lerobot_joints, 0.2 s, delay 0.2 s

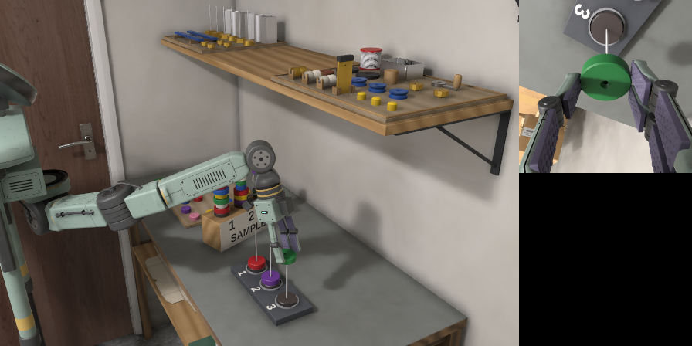R joints 69 108 -80 46 -94 97 -145, 720 -513 176, 14 -23 -96, 85 53 0, 48. Torso joints 575. Base. Camera 206 -1404 822, 41 82 -39, 89 -45 -2
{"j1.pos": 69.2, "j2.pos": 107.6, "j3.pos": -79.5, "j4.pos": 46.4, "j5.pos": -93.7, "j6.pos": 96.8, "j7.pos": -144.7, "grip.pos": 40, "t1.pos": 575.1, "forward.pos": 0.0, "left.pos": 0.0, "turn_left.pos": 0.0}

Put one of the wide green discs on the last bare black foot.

{"j1.pos": 71.0, "j2.pos": 105.1, "j3.pos": -80.3, "j4.pos": 50.7, "j5.pos": -94.2, "j6.pos": 94.7, "j7.pos": -142.3, "grip.pos": 32, "t1.pos": 575.0, "forward.pos": 0.0, "left.pos": 0.0, "turn_left.pos": 0.0}
